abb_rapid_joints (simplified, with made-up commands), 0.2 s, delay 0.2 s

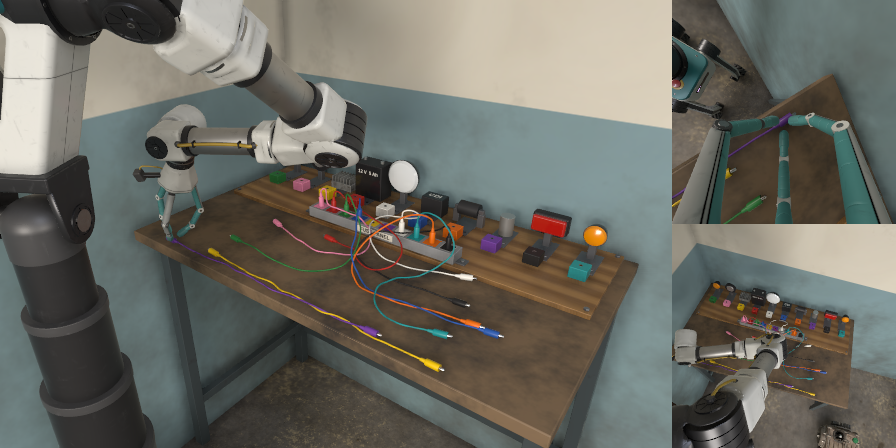R joints 44 34 -87 115 39 -68 82, 440 31 27, 15 29 -95, 99 0 15, 16, tips 0 -15 199, 12 7 199, -12 7 199. Torso joints 497. Base. Camera -589 -516 608, 88 13 -46, 14 -99 -1
MoveAbsJ [44.0,33.5,-86.8,114.9,39.0,-68.1,82.2], v10, fine, tool0;
g_MoveTo 16.3;
Set_thumb [0.0,-15.0,199.4];
Set_index [12.4,7.1,199.3];
Set_middle [-12.5,7.2,199.1];
Set_torso [496.6];
Set_base [0.0,0.0,0.0];

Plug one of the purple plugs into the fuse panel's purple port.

MoveAbsJ [43.0,32.8,-87.1,112.8,37.7,-66.6,81.7], v50, fine, tool0;
g_MoveTo 17.9;
Set_thumb [0.0,-15.4,199.4];
Set_index [13.3,7.5,199.6];
Set_middle [-13.4,7.7,199.3];
Set_base [0.1,0.1,0.0];
